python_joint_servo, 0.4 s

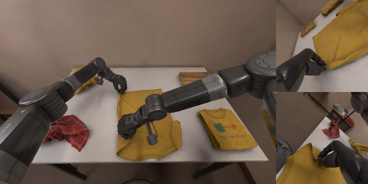R joints 102 21 -121 114 83 -25 3, 336 45 829, 0 0 -100, -1 100 0, 0, tips 16 41 125, 22 52 126, 8 52 126, -12 47 121, -28 49 109. L joints 78 16 -77 36 109 -68 -73, 628 107 810, 0 0 -100, -12 99 0, 0, tips 16 -40 125, 22 -52 126, 6 -51 126, -13 -47 122, -28 -49 109. Torso joints 258. Base. Head 0 42. Camera 112 0 1348, 69 0 -72, 0 -100 0
right.servo_j([1.785, 0.371, -2.108, 1.995, 1.457, -0.428, 0.050])
right.gripper.move(0.000)
right.move_thumb(0.016, 0.041, 0.125)
right.move_index(0.022, 0.052, 0.126)
right.move_middle(0.008, 0.052, 0.126)
right.move_ring(-0.012, 0.047, 0.121)
right.move_little(-0.028, 0.049, 0.109)
left.servo_j([1.360, 0.277, -1.336, 0.631, 1.900, -1.190, -1.268])
left.gripper.move(0.000)
left.move_thumb(0.016, -0.040, 0.125)
left.move_index(0.022, -0.052, 0.126)
left.move_middle(0.006, -0.051, 0.126)
left.move_ring(-0.013, -0.047, 0.122)
left.move_little(-0.028, -0.049, 0.109)
torso.move(0.258)
base.move(0.000, 0.000, 0.000)
head.move(0.000, 0.732)

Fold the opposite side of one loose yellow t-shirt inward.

right.servo_j([1.829, 0.391, -2.105, 2.020, 1.517, -0.436, 0.017])
right.move_thumb(0.021, 0.084, 0.099)
right.move_index(0.019, 0.027, 0.113)
right.move_middle(0.005, 0.038, 0.118)
right.move_ring(-0.012, 0.046, 0.121)
left.servo_j([1.382, 0.291, -1.371, 0.660, 1.929, -1.184, -1.246])
left.move_thumb(0.021, -0.084, 0.099)
left.move_index(0.018, -0.026, 0.113)
left.move_middle(0.005, -0.038, 0.119)
left.move_little(-0.028, -0.050, 0.109)
torso.move(0.256)
head.move(-0.003, 0.731)
